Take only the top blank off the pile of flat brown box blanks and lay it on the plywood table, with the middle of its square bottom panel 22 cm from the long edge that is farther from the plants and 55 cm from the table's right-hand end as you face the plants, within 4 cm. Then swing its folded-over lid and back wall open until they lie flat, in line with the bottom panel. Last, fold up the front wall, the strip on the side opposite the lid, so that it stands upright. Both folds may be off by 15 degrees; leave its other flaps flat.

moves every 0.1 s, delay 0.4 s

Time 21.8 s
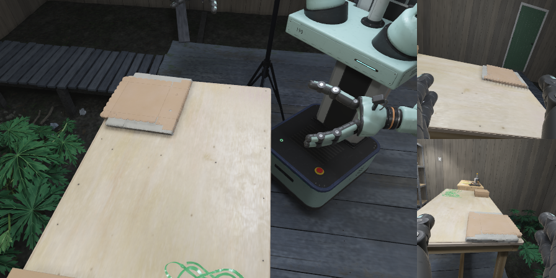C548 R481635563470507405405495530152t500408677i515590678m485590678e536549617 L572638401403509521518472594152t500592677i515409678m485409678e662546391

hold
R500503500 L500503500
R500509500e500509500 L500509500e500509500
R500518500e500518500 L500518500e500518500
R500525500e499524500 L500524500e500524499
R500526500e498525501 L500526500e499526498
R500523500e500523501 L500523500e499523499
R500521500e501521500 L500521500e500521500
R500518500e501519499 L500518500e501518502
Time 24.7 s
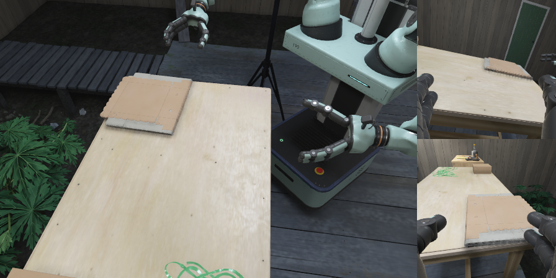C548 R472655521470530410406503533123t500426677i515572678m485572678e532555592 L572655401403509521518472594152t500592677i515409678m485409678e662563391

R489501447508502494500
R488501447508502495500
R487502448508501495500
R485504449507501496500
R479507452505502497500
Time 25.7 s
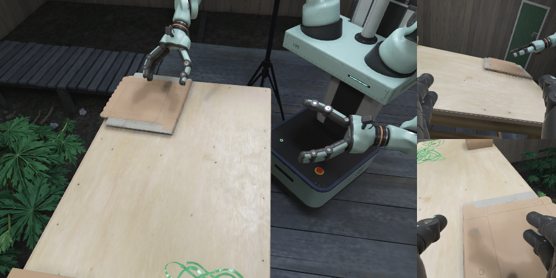C548 R457659467475557422408512538120t500428677i515570678m485570678e529555554 L572655401403509521518472594152t500592677i515409678m485409678e662563391

R477515475
R483513481
R488509488
R492506494
R496503498
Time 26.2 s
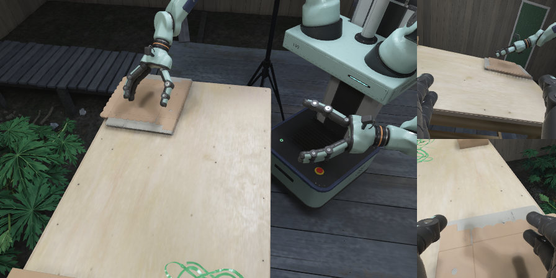C548 R442667448475558422408512538120t500428677i515570678m485570678e523572537 L572655401403509521517472594152t500592677i515409678m485409678e662563391

hold
R500500500
hold
hold
R499502500
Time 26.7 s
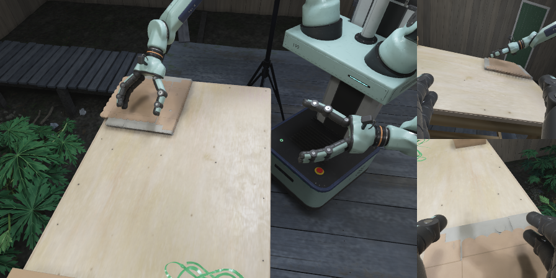C548 R438671443475557422408511538120t500428677i515570678m485570678e521581531 L572655401403509521518472594152t500592677i515409678m485409678e662563391

R498504500
R497508500
R497509499
R498509499
R498507499
R499505500
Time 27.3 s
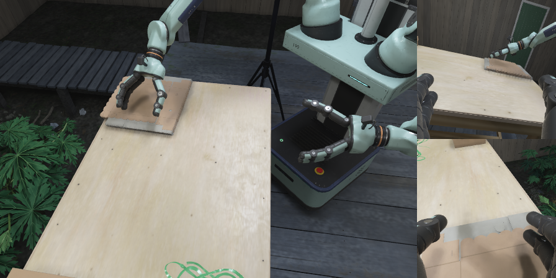C548 R437672443474557422408511539120t500428677i515570678m485570678e520582531 L572655401403509521518472594152t500592677i515409678m485409678e662563391

R500503500
hold
hold
hold
hold
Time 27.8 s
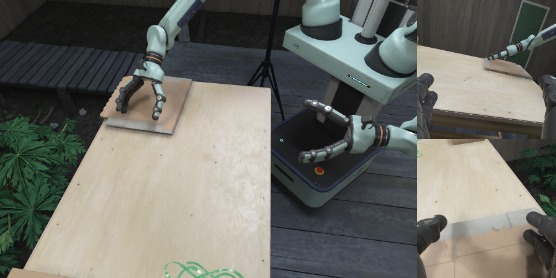C548 R436676443474557422408511538120t500428677i515570678m485570678e519586530 L572655401403509521518472594152t500592677i515409678m485409678e662563391

R500500500
hold
R500501500
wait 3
R500500500
R500501500
hold
R500501500
hold
R500501500
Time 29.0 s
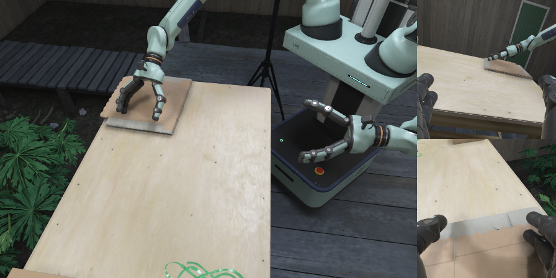C548 R436676442474557422408511539120t500428677i515570678m485570678e519587531 L572655401403509521518472594152t500592677i515409678m485409678e662563391

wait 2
R501501502
R501501504
R500500507
R500500510
R498500515
R496500520500499499500
R493500524500497499500
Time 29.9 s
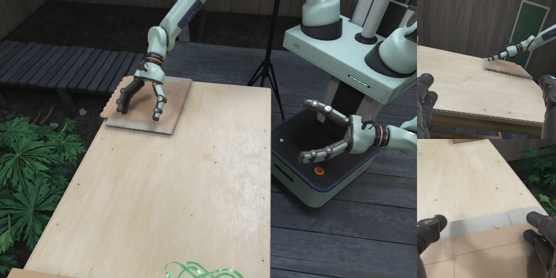C548 R436677443474557422408511538120t500428677i515570678m485570678e519586531 L572655401403509521518472594152t500592677i515409678m485409678e662563391

R490501527500497500500m500501500
R490501529500497500500e495504513
R493501530500496500500e495504512
R496500530500496499500
R498500530500496499500
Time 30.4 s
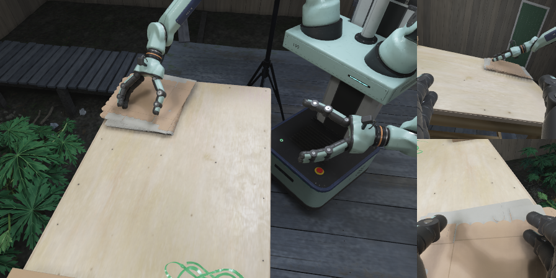C548 R435677452476557422408511537120t500428677i515570678m485570678e518585536 L572655401403509521518472594152t500592677i515409678m485409678e662563391

R499501531500496499500
R501501531500496500500
R502501530500496500500
R504500530500496499500
R506501530500496499500
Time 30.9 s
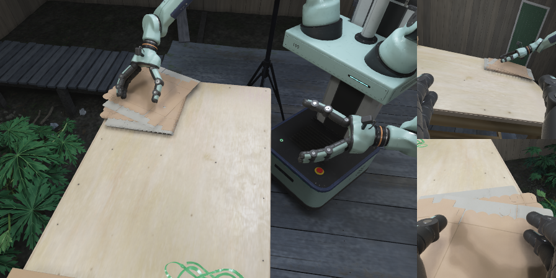C548 R432677467481558421406511531120t500428677i515570678m485571678e515586544 L572655401403509521518472594152t500592677i515409678m485409678e662563391

R507501530500496499500
R508501530500495499500
R509501530500496499500
R510501529500496499500
R512501528500496499500
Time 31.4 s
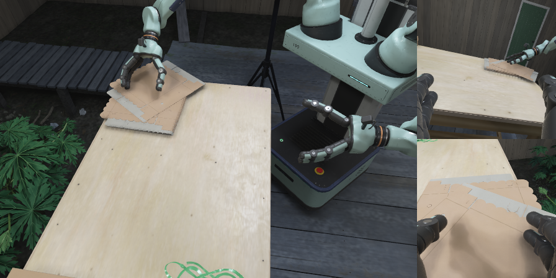C548 R433677483486558419404511525120t500428677i515570678m485571678e514585553 L572655401403509521518472594152t500592677i515409678m485409678e662563391

R513501527500496499500
R515501525500497499500m500499500
R518500522500498499500
R520500516
R517500511
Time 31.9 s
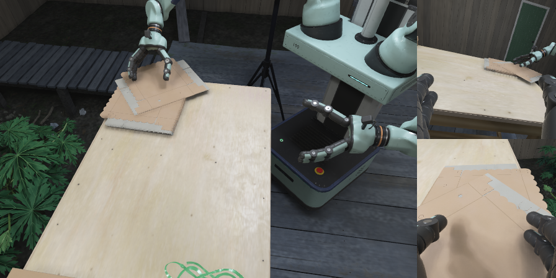C548 R438677499492558419402511517120t500428677i515570678m485571678e514583563 L572655401403509521518472594152t500592677i515409678m485409678e662563391

R512500506m500499501e503493501
R506500503500499500500
hold
Rm500498500
hold
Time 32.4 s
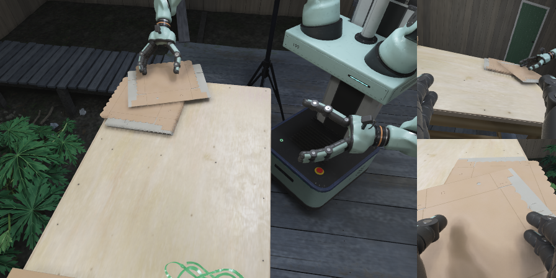C548 R447677509494557418402511515120t500428677i515570678m485571678e516577570 L572655401403509521518472594152t500592677i515409678m485409678e662563391

Rm500498500
Rm500498500
R500499500500500499500t500501500i500498500m500499500
R499496500499500497500t500505500i500495500m500501500
R498492500499501494500t500508500i500492500m500501500
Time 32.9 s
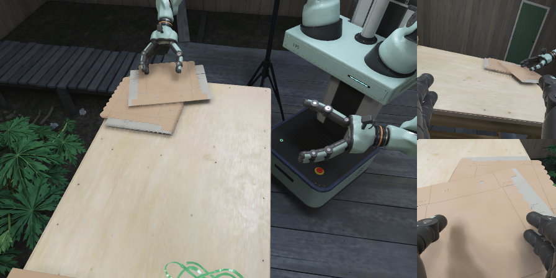C548 R449677510495557418402511514120t500428677i515570678m485571678e516576570 L572655401403509521518472594152t500592677i515409678m485409678e662563391

R498488504498502490500t500510500i500490500
R499485509496503486500t500509500i500489500
R501488517495503483500i500488500
R503491523495503482500t500505500i500488500
R505493527495504482500t500504500i500488500
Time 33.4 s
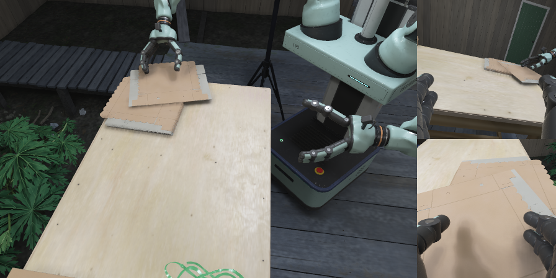C548 R448675509498557418403517515111t500434677i515564678m485571678e516576569 L572655401403509521518472594152t500592677i515409678m485409678e662563391

R506494528495504482500t500505500i500488500
R506496528494503482500t500506500i500488500
R506496527494503482500t500506500i500489500
R506495528495503482500t500506500i500495500
R506494527495503482500t500507500i500496500
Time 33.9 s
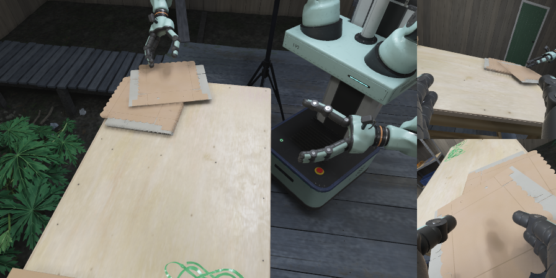C548 R450669520508549413414547518093t500443677i515547678m485571678e515581574 L572655401403509521518472594152t500592677i515409678m485409678e662563391

R506495527495503482500t500508500
R507497527494503482500t500510500
R507502523494503483500t500506500
R507509517494503482500t500505499i500495499m500493501
R507518510495503482500t500501500i500500501m500499500
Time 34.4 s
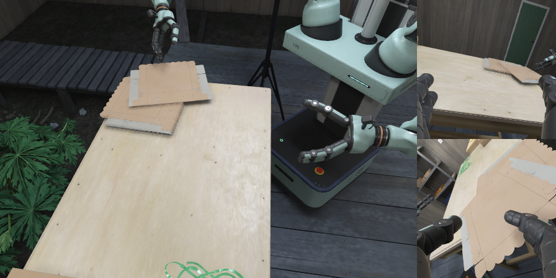C548 R453666534517537409435574518078t500452677i515536678m485571678e513589583 L572655401403509521518472594152t500592677i515409678m485409678e662563391

R507525507495504482500t500504500i500501500m500497500
R508528504495504482500m500496499
R508529503495504482500m500492500
R508528503495503483500m500490500
R507526503495503484500m500489500
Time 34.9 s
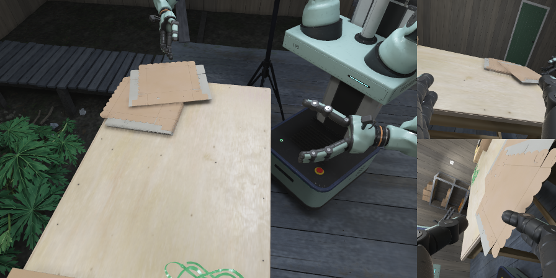C548 R457671544521522405464592513067t500460676i515533678m485568679e512602590 L572655401403509521518472594152t500592677i515409678m485409678e662563391

R505520502496503488500m500489500
R504513501498502492500m500489500
R502506501499501496500m500489500
Rm500488500
Rm500488500
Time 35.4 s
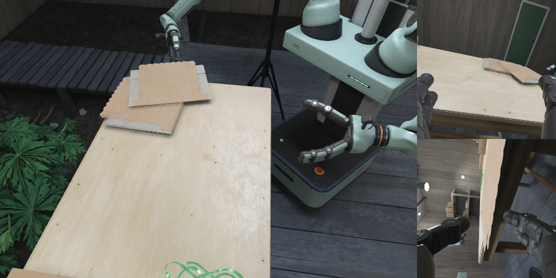C548 R461685546519507402494600506059t500464677i515535678m485556678e513621593 L572655401403509521518472594152t500592677i515409678m485409678e662563391

Rt500506499i500496499m500497499
Rt500516496i500488497m500492498
R500500498t500502500i500498500m500498500
R499500494500499500500t500501501i500498501m500496501
R499500488500498500500t500500502i500499502m500497501
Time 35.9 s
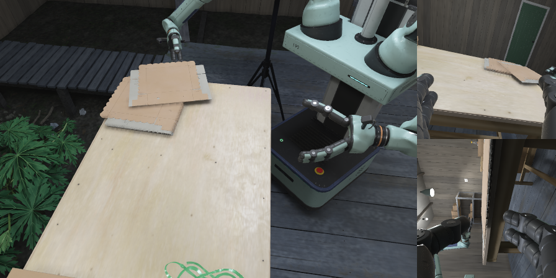C548 R462687546518505402500600505050t500464677i515535678m485539678e513626594 L572655401403509521518472594152t500592677i515409678m485409678e662563391

R498500481500496500500m500495500
R497499476500495500500t500504500i500496500m500495500
R497500474500495501500t500505500i500495500m500495500
R497500474500496501500i500495500m500495500
R497500473500496500500t500504500i500495500m500495500
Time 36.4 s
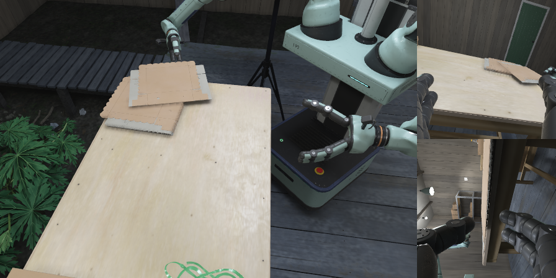C548 R461687543520505402500600505037t500472676i515528678m485534678e513626592 L572655401403509521518472594152t500592677i515409678m485409678e662563391

R497500476500496500500t500504500i500495500m500495500
R498500482500497500500t500504500i500495500m500495500
R499500489500498500500t500504500i500495500m500495500
Rt500504500i500495500m500495500
Rt500504500i500495500m500495500
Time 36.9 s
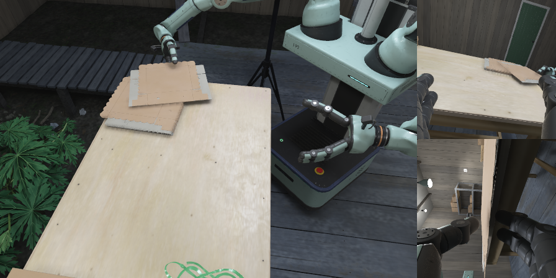C548 R460687529529505404498600505024t500478676i515522678m485527678e512632584 L572655401403509521518472594152t500592677i515409678m485409678e662563391

Rt500504500i500495500m500495500
Rt500504500i500495500m500495500
Rt500504500i500495500m500495500
Rt500504500i500495500m500495500
Rt500504500i500496500m500495500
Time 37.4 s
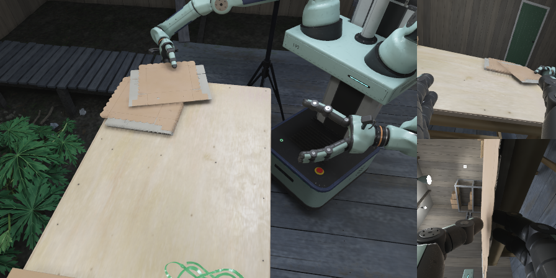C548 R460687525532505405498600505010t500484676i515514678m485520678e512636580 L572655401403509521518472594152t500592677i515409678m485409678e662563391

Rt500499500i500499499m500495500
Ri500500499m500495500
Rm500495500
Rt500512495i500490496m500493496
R500498500t500523489i500482492m500487493
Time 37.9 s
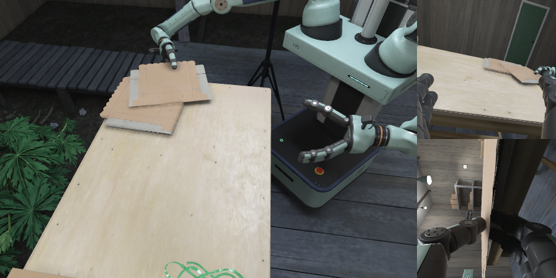C548 R460687525531505405498600505000t500489677i515510679m485512678e512636580 L572655401403509521518472594152t500592677i515409678m485409678e662563391

R500496500t500529484i500477489m500482490
R500491500t500527485m500481490
R500483500
R500474500
R500467500e496460497
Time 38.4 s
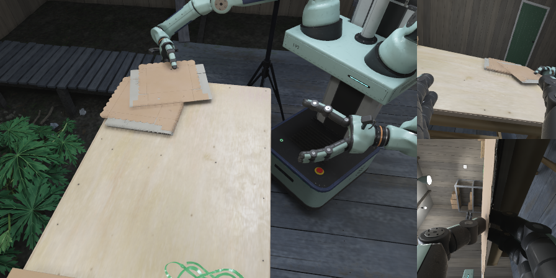C548 R460687525531505405498600505000t500490676i515508677m485509677e512636580 L572655401403509521518472594152t500592677i515409678m485409678e662563391

R500468500
R500475499
R500485500
hold
R500498500
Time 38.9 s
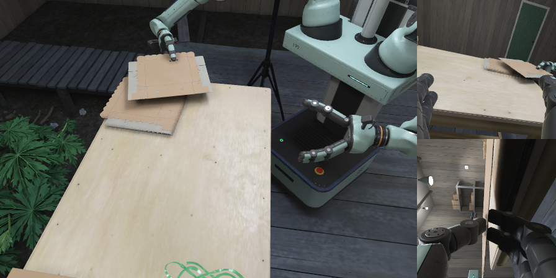C548 R459675525531505405498600505000t500490676i515508677m485509677e510622580 L572655401403509521518472594152t500592677i515409678m485409678e662563391

hold
hold
R504499493500502500500 L498499494498500499500
R508497485500504500500 L495498487496500498500
R512495478500506500500 L492496480494500497500
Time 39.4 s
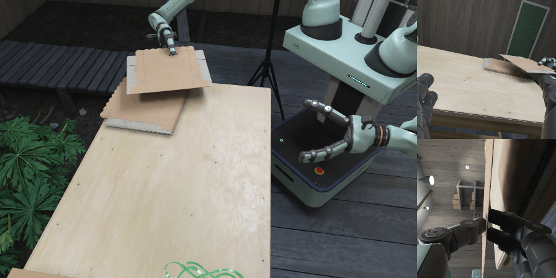C548 R459669525531505405498600505000t500490676i515508677m485509677e510615580 L572655401403509521518472594152t500592677i515409678m485409678e662563391

R514495474500507500500 L490495475493499497500
R516494472500508500500 L488495473492499497500
R518493468500509500500e505462477 L487495470491499496500
R519493464501510500500 L486494466490499495500
R521493459501511501500 L484493462489498494500
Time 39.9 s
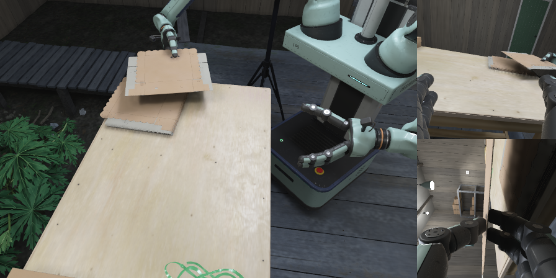C548 R463668518525505403499600505000t500490676i515508677m485509677e510606577 L569654395403513520517477596152t500592677i515409678m485409678e661561393

R524494456500512500500 L482493457487498494500
R526495453500513500500 L480492455486498494500
R526497451500513500500 L480492454486498493500
R526499450500513500500e512480466 L480492454486498493500
R527500450500513500500 L480492455486498493500
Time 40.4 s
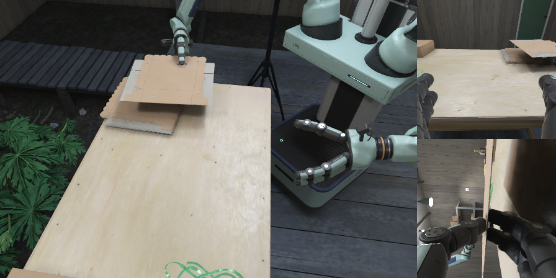C548 R472665499507505400499600505000t500490676i515508677m485508677e512586565 L562652377404524516515493599152t500592677i515409678m485409678e657557396

R527501450500513500500 L480493455486498494500
R526501451500514500500 L480492454486498494500
R526501451501514500500 L480493454486498494500
R527501450501514500500e517496455 L480493454486498494500
R526500450500514500500i500477488m500482491 L480493455486498493500
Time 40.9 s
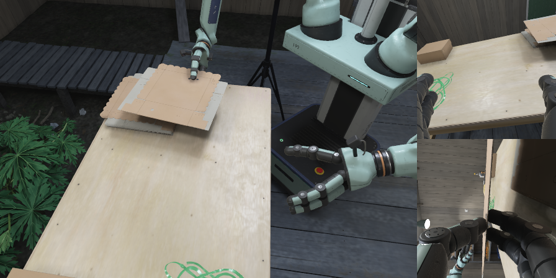C548 R486664473483505402501600505000t500490676i515508677m485508677e518575549 L551648352408537507514516598152t500592677i515409678m485409678e650557398

R526501450500514500500 L480493454486498493500
R525500450500514500500 L479493456486498494500
R526500449500514500500 L480495458486498495500e476526499
R526500449500514500500 L479498467488498495500
R526500449500514500500 L476502482491498497500
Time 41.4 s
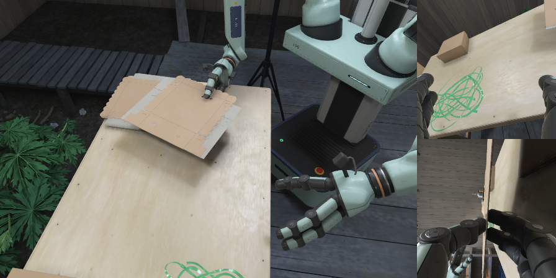C548 R499665447459506409502600505000t500490676i515508677m485509677e526573528 L541644328412548495516538591152t500592677i515409678m485409678e640564398

R525500449499515500500 L475507496495498498500
R526499449499515500500e529517462 L474511507
R526500450500514500500e517526472 L473514513499499500500
R524500452500513500500e505537481 L475514515
R522500455499513500500e500546485 L476512515
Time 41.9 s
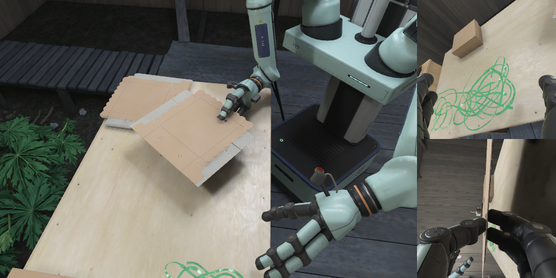C548 R512666421439507421504600505000t500490676i515508677m485509677e539577505 L529643312417553484518553583152t500592677i515409678m485409678e628577397

R522499455499512500500e506551482 L476512514
R521499455499512500500e517549478 L476512514
R519500458500511500500e526543476 L478511513
R518501463500510500500e529541477 L480510512
R515501466500508500500e530539481 L480509511
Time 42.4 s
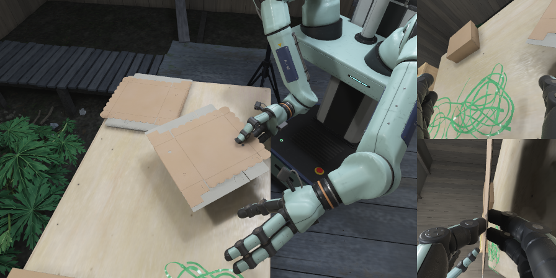C548 R525666397421507439505600504000t500490676i515508677m485509677e547593490 L516650318417553482518554582152t500592677i515409678m485409678e621582400

R509505471500507498500e527537486 L477512514
R502510477502505495500e520532491 L475513515
R493514486503502492500e505524499 L475512515
R488515493503500491500e493518506 L477511514
R488511498502499494500e490513506 L482508510
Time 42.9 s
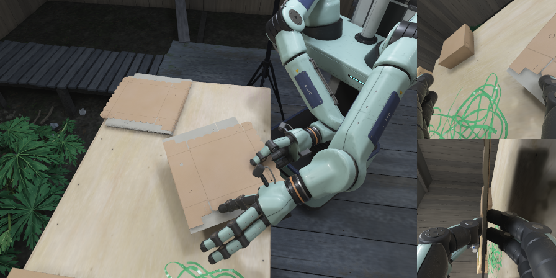C548 R534667377411509455508600505000t500490676i515508677m485509677e560616479 L505655324417553482517554582152t500592677i515409678m485409678e614588403

R492507499502499496500e493509504 L489505507
L496502503
R498500500
hold
L500500500
